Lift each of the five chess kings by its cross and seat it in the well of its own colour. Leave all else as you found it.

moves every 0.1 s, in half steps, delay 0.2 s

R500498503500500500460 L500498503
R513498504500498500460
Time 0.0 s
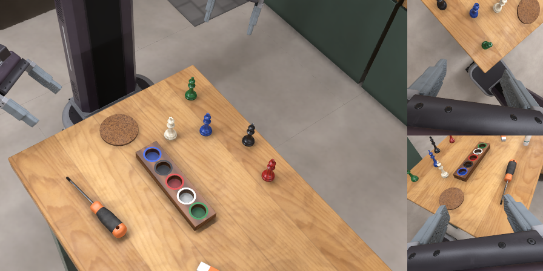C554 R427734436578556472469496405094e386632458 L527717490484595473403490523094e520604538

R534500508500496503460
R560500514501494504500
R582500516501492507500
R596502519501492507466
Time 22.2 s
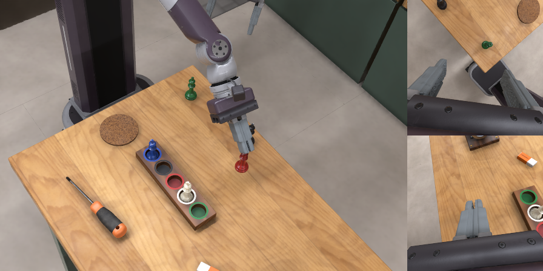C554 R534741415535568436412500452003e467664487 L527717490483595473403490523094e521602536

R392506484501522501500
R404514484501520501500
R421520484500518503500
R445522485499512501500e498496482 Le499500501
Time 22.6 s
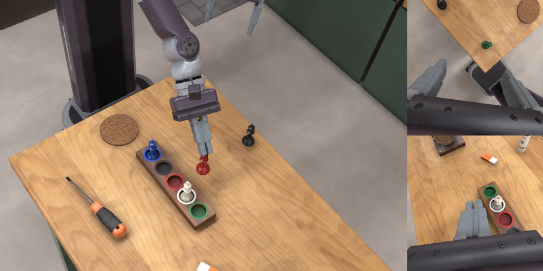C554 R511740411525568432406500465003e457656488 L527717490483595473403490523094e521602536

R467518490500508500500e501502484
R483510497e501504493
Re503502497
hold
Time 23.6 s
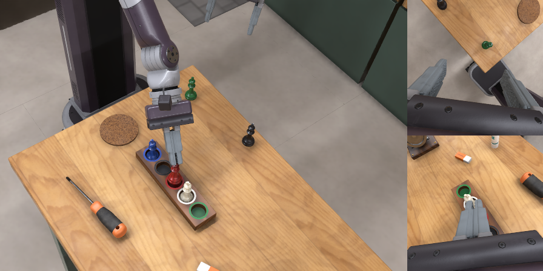C554 R498746408518569430403500475003e456655485 L527717490483595473403490523094e520602536

hold
R497500500
R497504497
R497506497e507506493
R499508501e507504493
R499510501e507506493
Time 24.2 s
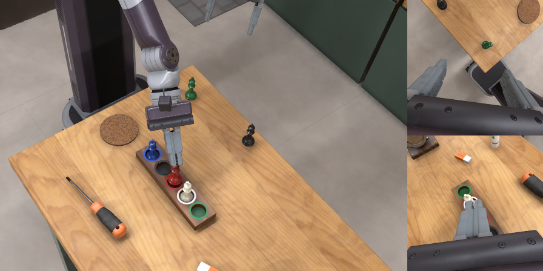C554 R498746408518569430403500475003e456655484 L527717490484595473403490523094e520602536

R499510501e506506494
R499510501e506506494
R500508503e507506496
R500508503e507506496
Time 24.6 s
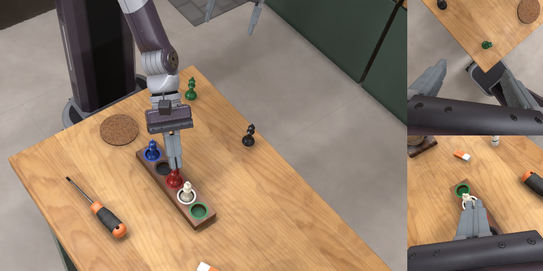C554 R498749407518569430403500475003e457656483 L527717490484595473403490523094e521602536

R499508501e506506494
R499506501e506504494
hold
hold
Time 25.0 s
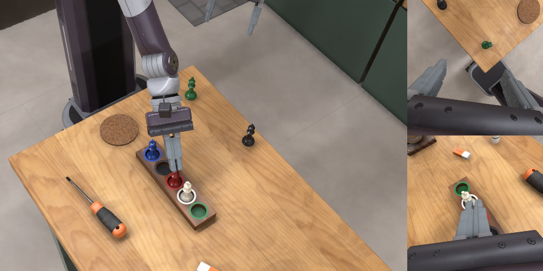C554 R498751407518569430403500475003e458657482 L527717490484595473403490523094e520602536

hold
R499498501500500500500
hold
hold
hold
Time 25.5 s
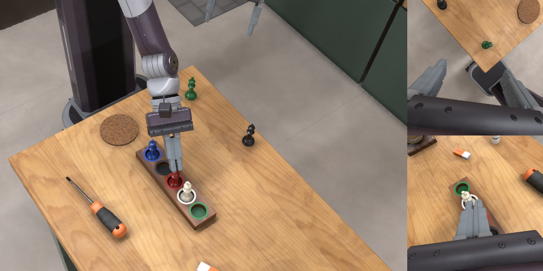C554 R498751407518568429403500475003e458657482 L527717490483595473403490523094e521602536

R499498501500500500533
hold
hold
hold
hold
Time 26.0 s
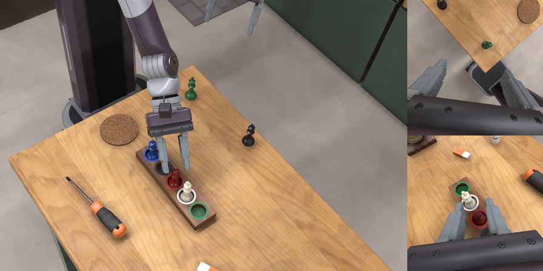C554 R498751407518568429403500475036e458657482 L527717490484595473403490523094e521602536

hold
R500482511500496500500 L516498515500492500500
R506464523501492501500e499462510 L536498529500484500500
R524454541501488501500 L556498543500476500500
R547454555500484500500 L571498553500470500500
R566466567500482500500 L580500562500468500500
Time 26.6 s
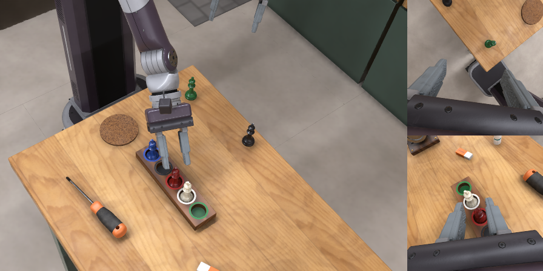C554 R499748410520569430404499472036e458653483 L531717493485595472402489517094e522602538

R576480571501480501500 L583500564501468499500
R578492571503480500500e541480518 L585500564501468499500e519500521
R580498570503480500500e541492521 L584500563501468499500
R581506571503480500500 L575500557500470497500
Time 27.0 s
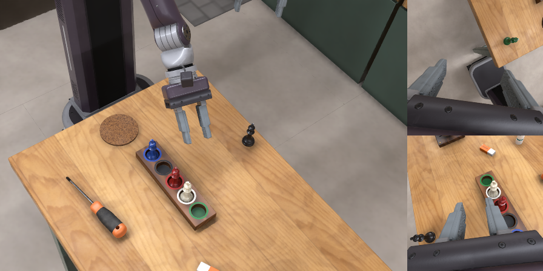C554 R512740423528569433408499460036e461646489 L548717505491595469401489494094e530601546

R581510571503480500500 L563500550501472499500
R573514566501482499500 L547498538501478499500
R564514557501484499500 L531498525501486499500
R548514545501486499500 L514498511
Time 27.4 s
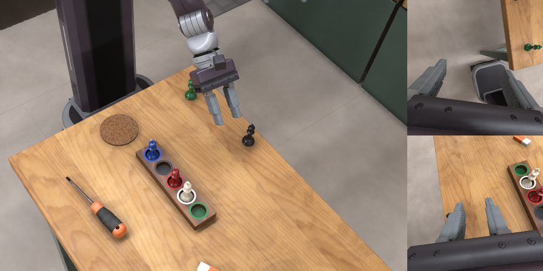C554 R529742437537570439415499447036e470646494 L564717517498595468405489472094e537602553

R533510532501490499500 L501500504501498499500
R514504517
R504500507
hold
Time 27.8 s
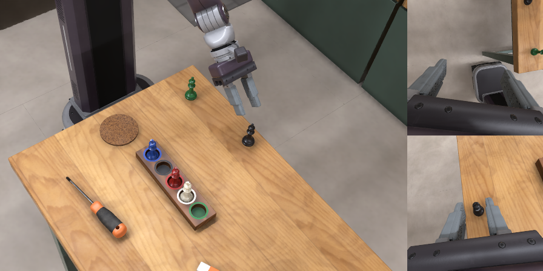C554 R540745447542570443420500440036e475650498 L569717521501595468406489466094e539602555

L497498500
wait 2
R496498499 L496496499
L494496500
R496498499
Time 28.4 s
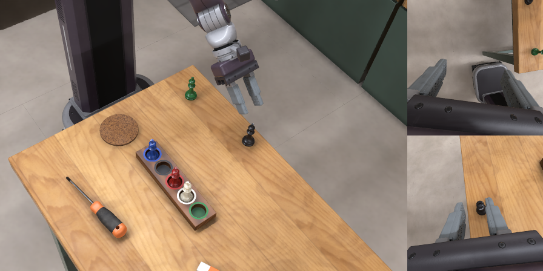C554 R541745448543570444421500439036e476650498 L569717521501595469406490466094e538602555

hold
hold
hold
R504510484
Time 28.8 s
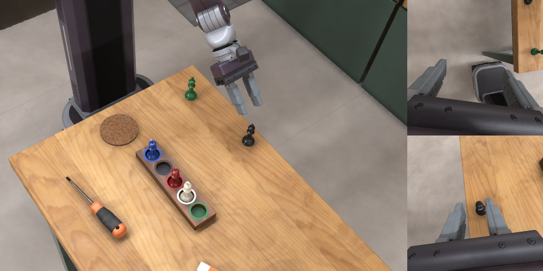C554 R541745447543570444420500439036e476650498 L569717521501595469406490466094e538602555

R511522472
R511528472
R507528479500500500500
R503520489
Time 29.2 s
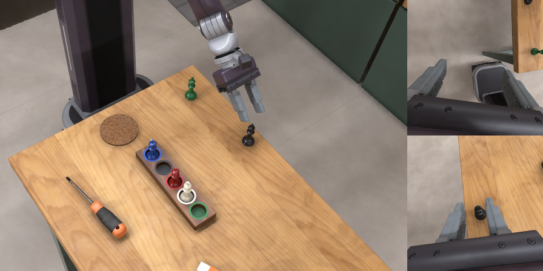C554 R543748443543570443420500439036e477653496 L569717521501595468406490466094e538602555

R501512496
hold
R497502500
hold
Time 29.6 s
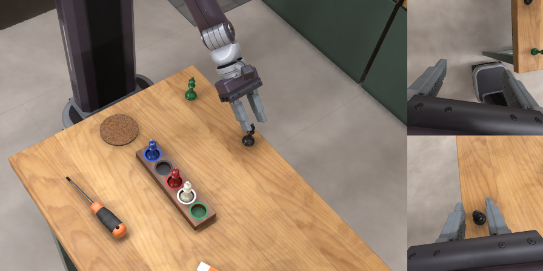C554 R544753441543571444420500439036e479658494 L569717521501595469406490466094e538602555

hold
R497498500500500500464
hold
hold
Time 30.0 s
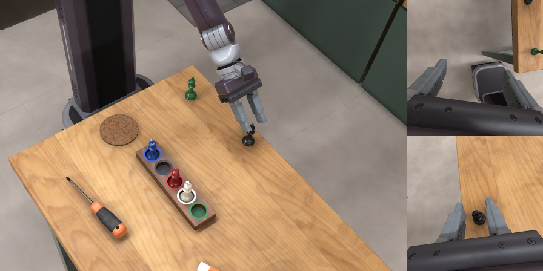C554 R544753441543571444421500439036e479659494 L569717521501595469406490466094e538602555

hold
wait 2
R490482496500504500500
R479466490500508500500
R457460483500514500500
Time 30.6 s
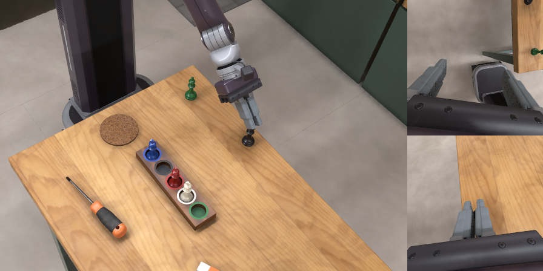C554 R544753441542571443420500440009e479659494 L569717521501595469406490466094e538602555

R439462474500518500500
R425468465500520500500
R418474461500520500500
R413480460500520500500
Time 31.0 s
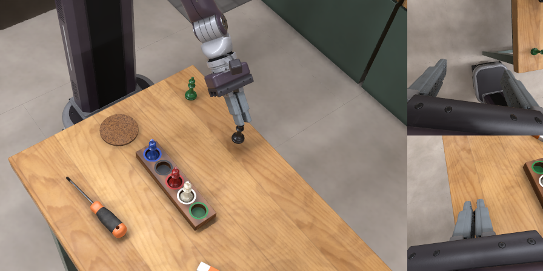C554 R534745437537570439415500448009e475651493 L569717521501595468406490466094e538602555

R412484458499522501500
R412490458500522503500
R411494460501520501500
R411498460500520500500
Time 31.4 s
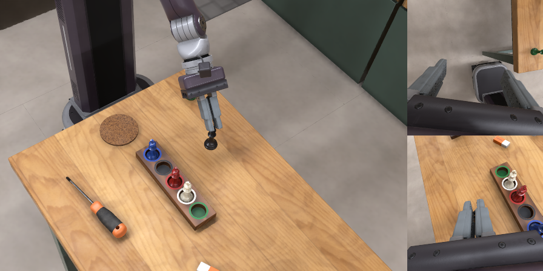C554 R516741428527570434408500461009e467645491 L569717521501595469406490466094e538602555

R413504460499520501500e474496480
R423510464499520501500e483502478
R438518472500518500500e487510482
R457522483500512500500e494516486
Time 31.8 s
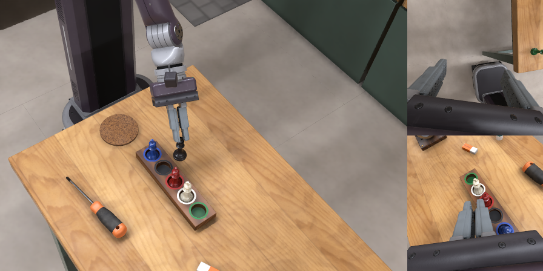C554 R498741419518571432403500475009e460643488 L569717521501595469406490466094e538602555

R476518493499508501500e501516490
R489510497e504508493
hold
hold
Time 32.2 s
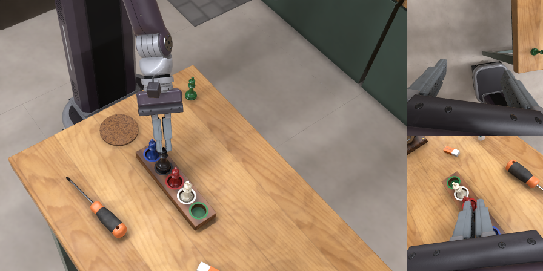C554 R491745416512571430401499483009e458646484 L569717521501595469406490466094e538602555

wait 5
R500502503
R500506503
R499508501
R497510500
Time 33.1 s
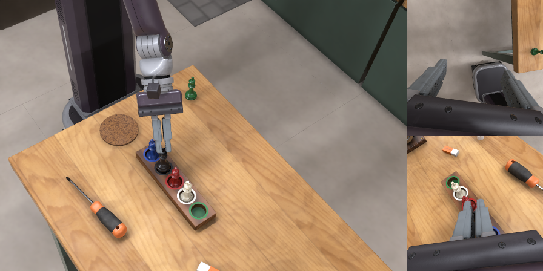C554 R491746416512571430401499483009e458646484 L569717521501595469406490466094e538602555

R497510500
R499510501
R499508501
R499508501
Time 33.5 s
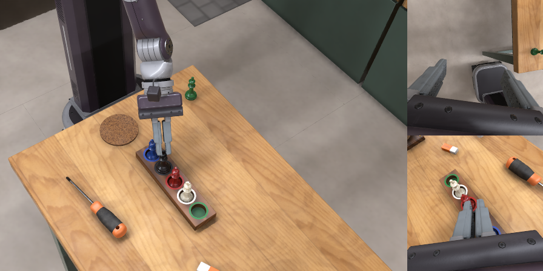C554 R491748416511571430401499483009e459648484 L569717521501595469406490466094e538602555

R499510501
R499510501
R499506501
hold
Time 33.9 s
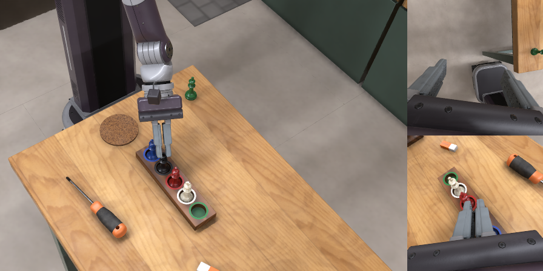C554 R491751416511571430401499483009e459650483 L569717521501595469406490466094e538602555

hold
R497498500500500500500
hold
hold
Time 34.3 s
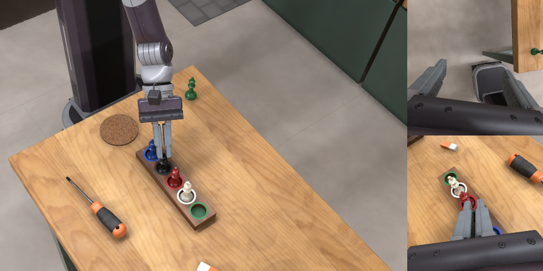C554 R491751416512570430401499483009e459651483 L569717521501595469406490466094e538602555

R499498501
hold
R499500501500500500527
hold
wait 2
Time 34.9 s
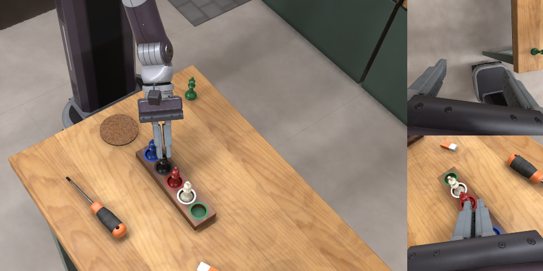C554 R491751416512570430401499483009e459651483 L569717521501595469406490466094e538602555

hold
hold
R497482511501498499500
R497466525501496499500e499460510 Le500500500
R503458548503494500500
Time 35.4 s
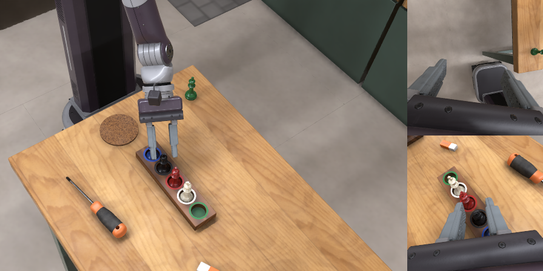C554 R491751416512570430401499483036e460651483 L569717521501595469406490466094e538602555

R510458569503492500500e505444532 Le499500501
R515466588501490501500e509452542 Le497502503
R519476597503490503500
R522488600504492501500
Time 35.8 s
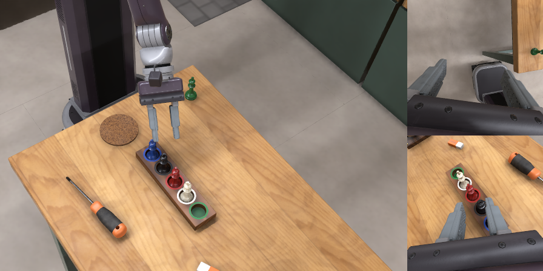C554 R492743426515571432402500479036e459641488 L569717521501595469406490466094e538602555

R522496600503492500500
R521504602503490500500
R521506602504490501500
R522510603504490501500
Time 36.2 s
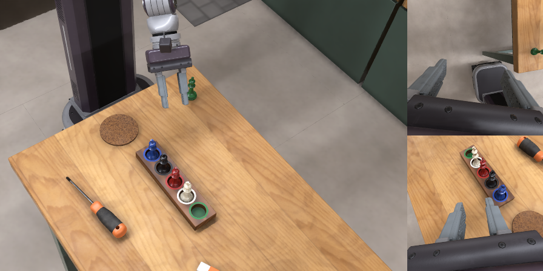C554 R497740447519572434404500472036e461635499 L569717521501595469406490466094e538602555

R522514600504490501500
R521516593504492501500
R516514583504492499500
R512514565503494500500
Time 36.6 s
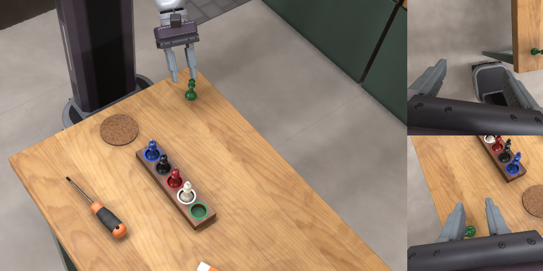C554 R502742468523574436406499466036e465634511 L569717521501595469406490466094e538602555

R509510545503494500500
R504506524
hold
hold
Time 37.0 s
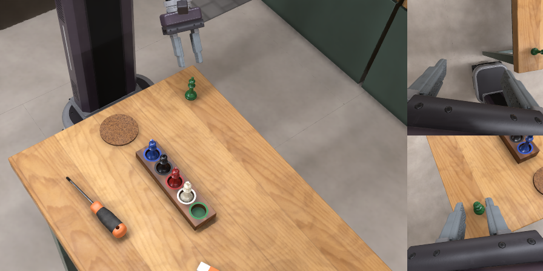C554 R505745482525575438408499461036e468636519 L569717521501595469406490466094e538602555

hold
R501506482501492501500
R507516465503484503500
R507524465504478501500e498514462
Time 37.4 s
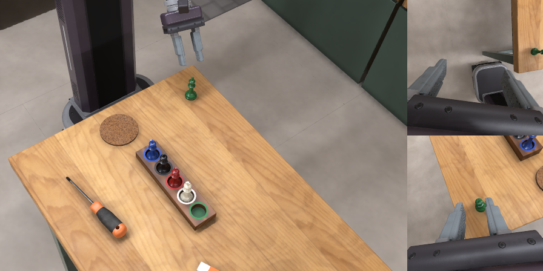C554 R506746483526575439408500460036e468636519 L569717521501595469406490466094e538602555

R504528476504474501500e503516466
R501524487504478501500e504514473
R501516496504486501500e503510483
R499508499501492501500e501506493
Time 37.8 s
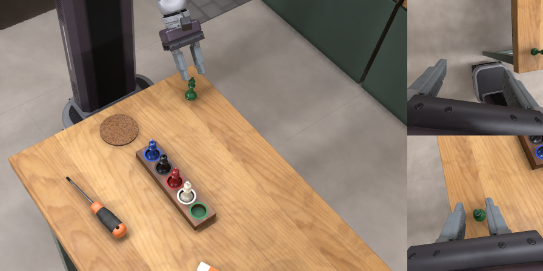C554 R507751476534578447416500446036e468639512 L569717521501595469406490466094e538602555

hold
hold
R499498501
R499498501500500500464
hold
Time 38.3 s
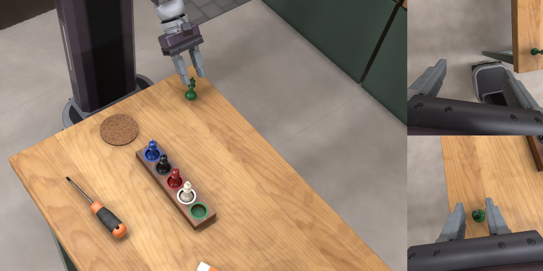C554 R508753476536579449419499442036e468641510 L569717521501595469406490466094e538602555

hold
hold
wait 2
R500482489501506499500
R504466473501512499500
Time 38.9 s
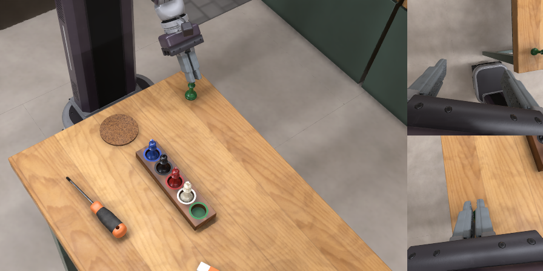C554 R508753476536579449419499442009e469641510 L569717521501595469406490466094e538602555

R511462449500520500500
R516466426497524500500
R519470412497526500500
R519474404500528500500
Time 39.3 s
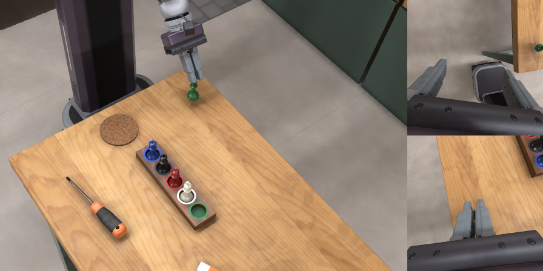C554 R509748470532579447414500449009e469636507 L569717521501595468406490466094e538602555

R518480402500526500500
R516484401499526499500
R515486399499526499500
R513488398500526500500
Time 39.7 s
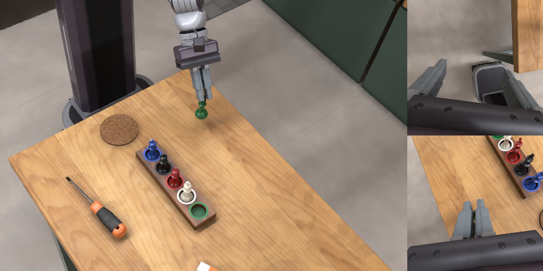C554 R514743450521579442406500466009e474635497 L569717521501595469406490466094e538602555

R510492398499526501500
R509496400497526500500 L497498500
R505498398499526499500
R499500398499526499500
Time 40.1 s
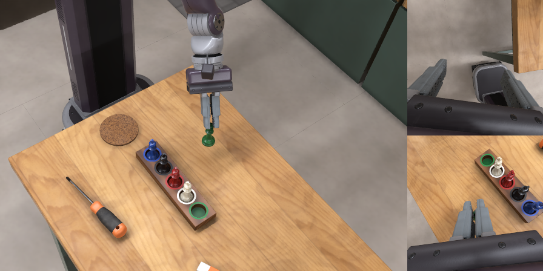C554 R517741427509579439401500485009e479638485 L569717521501595468406490466094e537602556

R491506398499526499500
R485510401499526499500
R477514415499524499500
R471516432497520500500
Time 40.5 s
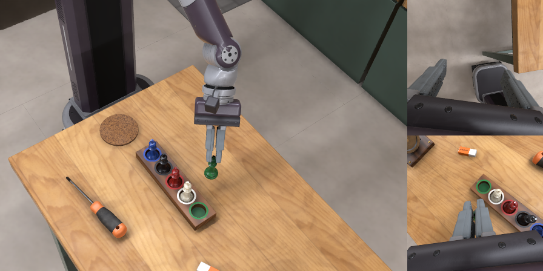C554 R517742405496579439400500505009e482647473 L569717521501595468406490466094e537602556

R471514455497516500500
R476510473499510499500
R484506490500506500500
R494500497
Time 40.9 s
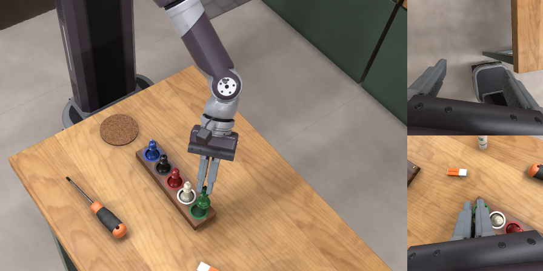C554 R512745390487579440402500521009e480658465 L569717521501595469406490466094e537602556

hold
hold
hold
R497498503
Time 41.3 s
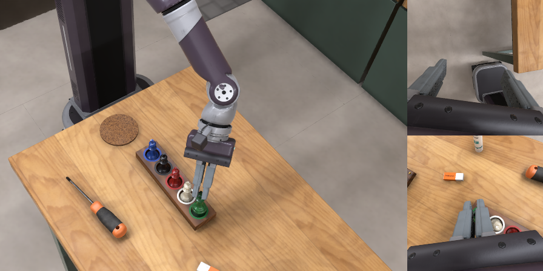C554 R510746388485579440403500524009e480660464 L569717521501595469406490466094e537602556

R497498500
R497500497
R494502497
R496502499
R497502500
R499506501
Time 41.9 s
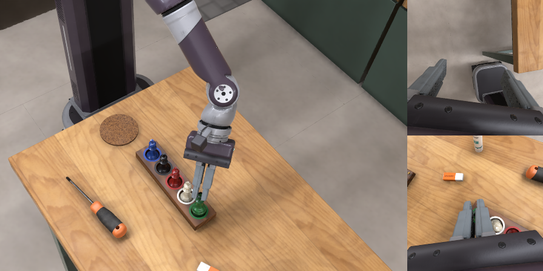C554 R510747388485579440403500524009e480660464 L569717521501595469406490466094e537602556

R499508501
R499510501
R499510501
R499510501
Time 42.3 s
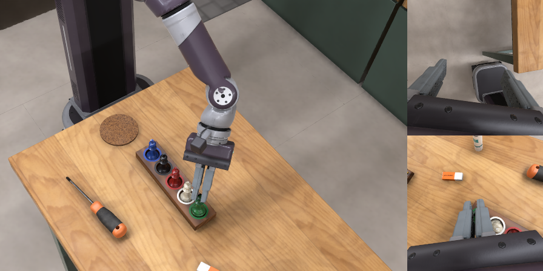C554 R510748388485579440403500524009e480662464 L569717521501595469406490466094e537602556

R499508501
R497508500
R497506500
hold
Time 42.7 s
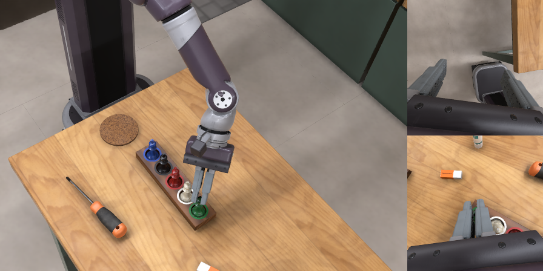C554 R510751388485579440403499524009e480664464 L569717521501595469406490466094e537602556

R497500503
hold
hold
R497500503500500500526
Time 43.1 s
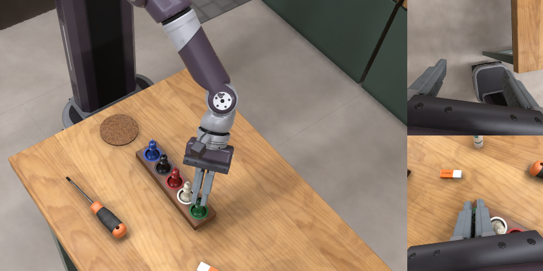C554 R510752388485578440403500523009e480665464 L569717521501595469406490466094e537602556

hold
hold
hold
hold
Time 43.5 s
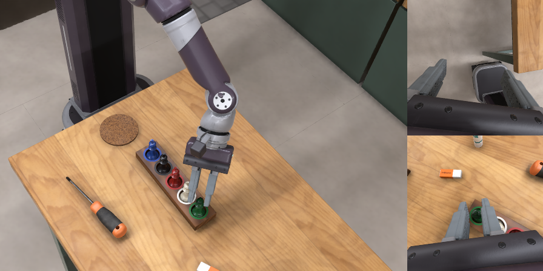C554 R510752388485578440403500523035e480665464 L569717521501595469406490466094e537602556

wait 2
R499484507
R500468514
R503452523
R505444532
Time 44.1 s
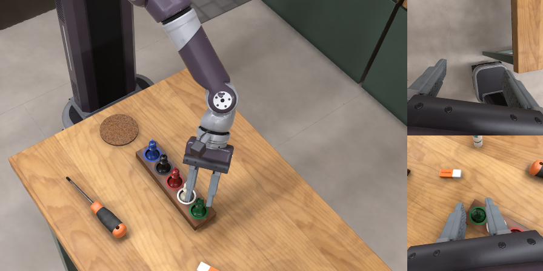C554 R510751388485578440403500523035e480664464 L569717521501595469406490466094e537602556

R506442542
R506444548
R509450548
R506460542
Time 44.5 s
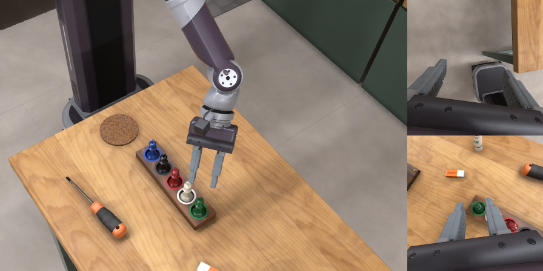C554 R512740395486578439403500523035e481651468 L569717521501595469406490466094e537602556

R505474532
R503484523
R502492513
hold
